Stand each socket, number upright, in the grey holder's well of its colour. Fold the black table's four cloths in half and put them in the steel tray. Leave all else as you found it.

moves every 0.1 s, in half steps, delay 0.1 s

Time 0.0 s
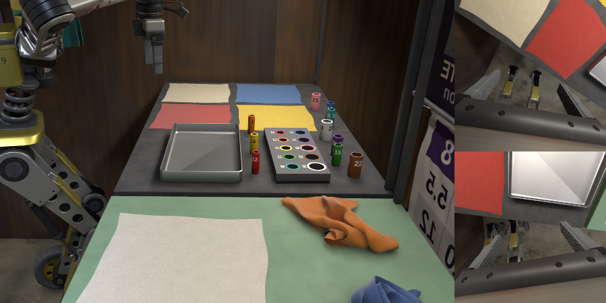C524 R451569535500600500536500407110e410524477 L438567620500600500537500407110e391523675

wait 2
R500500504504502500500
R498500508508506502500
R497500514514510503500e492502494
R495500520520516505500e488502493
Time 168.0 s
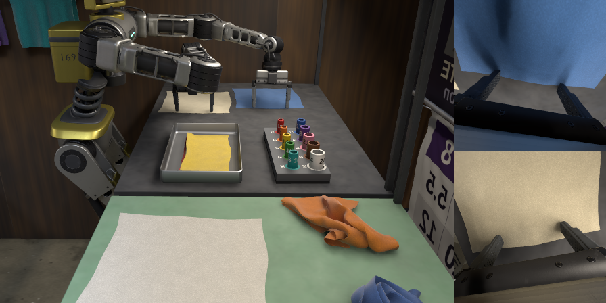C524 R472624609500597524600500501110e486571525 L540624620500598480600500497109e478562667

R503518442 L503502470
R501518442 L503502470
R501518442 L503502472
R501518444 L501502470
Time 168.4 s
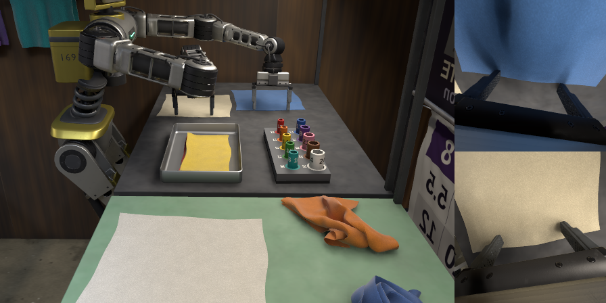C524 R472624599500597524600500501110e483570514 L540624614499598479600500497109e479562662

R501518442 L501502472
R501518442 L503502470
R501518442 L503500472
R501518442 L503500470
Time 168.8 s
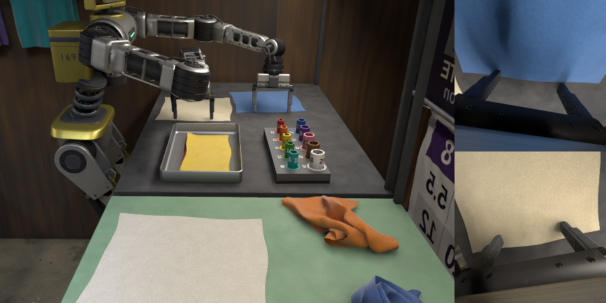C524 R473624590500597524600500501110e479570504 L540624608499598479600500497109e480562657

R501518442 L503502472
R501518444 L501502474
R501518448 L503500476
R502518454 L503502478
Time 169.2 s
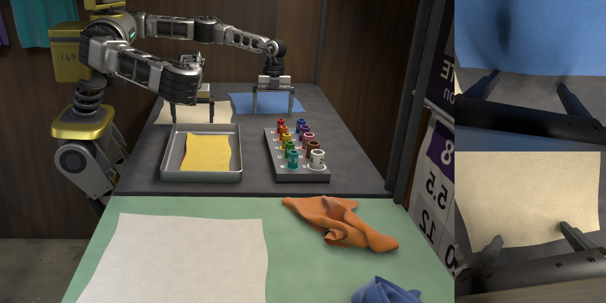C524 R473624580500597524600500501110e473568495 L540624602499598479600500497109e480562651

R500516460 L501502482
R500516466 L501504488
R501514474 L502506490
R499514480
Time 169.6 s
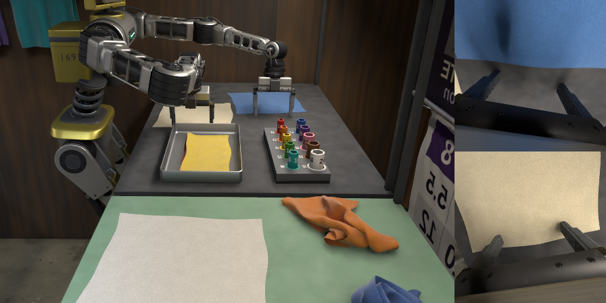C524 R473624574500597523600500501110e468568489 L540625598500598479600500497109e480563648

L502504494
hold
hold
hold
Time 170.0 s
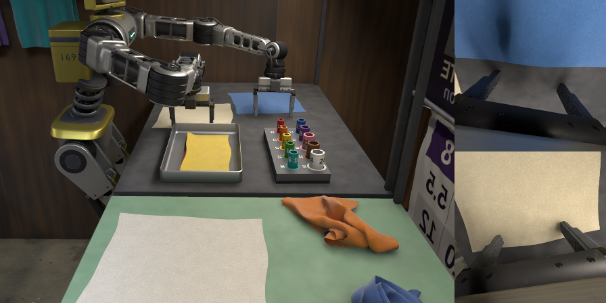C524 R473624573500597523600500501110e468567488 L540625598499598480600500497109e480563647

R499506488 L500498496
R500498490 L500488496
R500484494 L502476498
R500470500 L500468502
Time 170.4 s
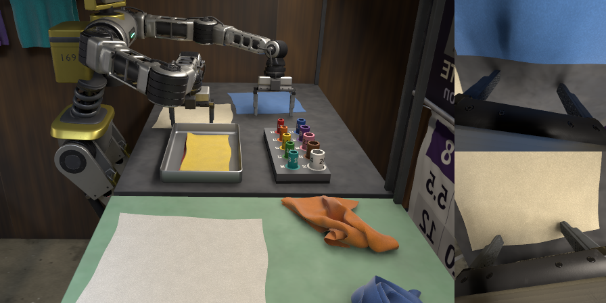C524 R473624572499598521600500501110e467567488 L540623597500598479600500497109e480562647

R502464502 L494464504
R504462502498500500492 L486464505500498500493
R502472500496500500500 L468472510502498500500
R502484500494500500491 L453480516504500500491
